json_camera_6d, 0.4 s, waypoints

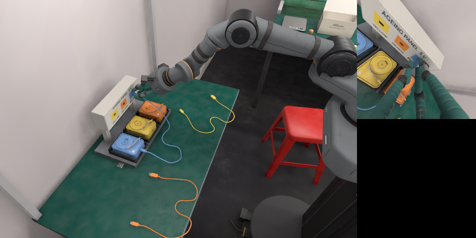R -181 -115 1081, -72 21 67, -57 -71 -40, 19. Camera 880, -1 -69 -72
{"arm": {"position": [-0.181, -0.115, 1.081], "rotation": [-0.393, 0.669, -0.631, -0.575, -0.714, -0.399], "gripper": 0.019}}

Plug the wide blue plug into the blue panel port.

{"arm": {"position": [-0.179, -0.116, 1.081], "rotation": [-0.394, 0.669, -0.630, -0.574, -0.714, -0.400], "gripper": 0.032}}
